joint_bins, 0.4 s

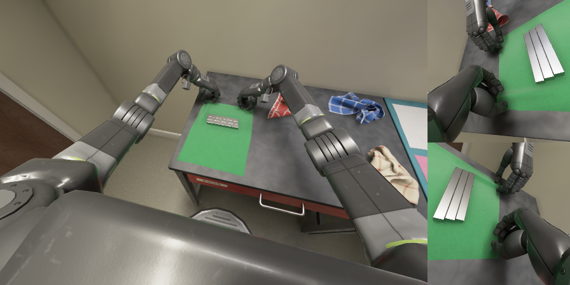R joints 61 1 -43 39 65 -66 -52, 612 -1 855, 0 0 -100, 34 94 0, 13, tips 16 35 123, 21 62 125, 4 64 125, -13 63 122, -28 65 109. L joints 57 17 -31 44 68 -76 -65, 613 173 856, 1 -1 -100, -34 94 -1, 23, tips 15 -28 125, 21 -64 125, 4 -66 125, -13 -65 122, -28 -67 110. Torso joints 333. Base. Head 14 58. Camera 67 17 1409, 50 13 -86, 24 -97 0

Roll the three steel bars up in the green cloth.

129 126 128 125 128 129 127 0 129 143 123 127 119 126 128 122 127 128 127 128 128 125 128 128 127 128 128 127 128 129 41 127 128 129 128 129 129 128 131 129 128 130 128 128 130 128 128 128 128 128 128 128
